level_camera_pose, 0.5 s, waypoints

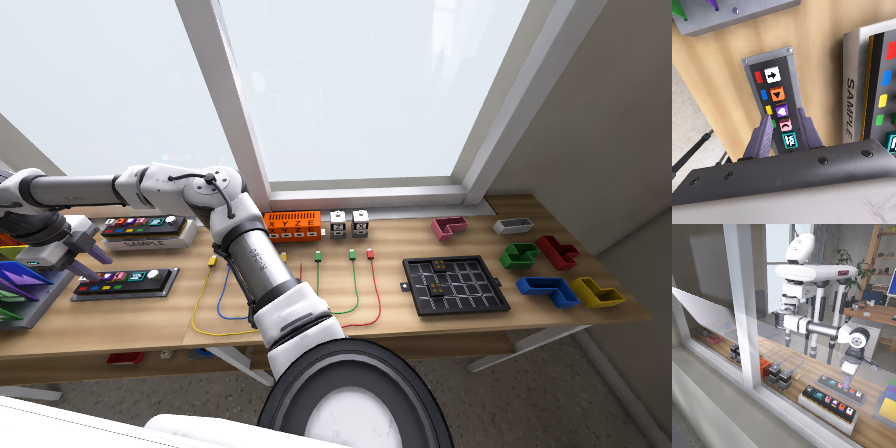R -555 457 276, -1 100 -2, -6 2 100, 34. Base. Camera 525, 0 74 67, 100 0 0
R361614319499600498494502600034 B500500500

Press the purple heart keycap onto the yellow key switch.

R361594322500600499495501600034
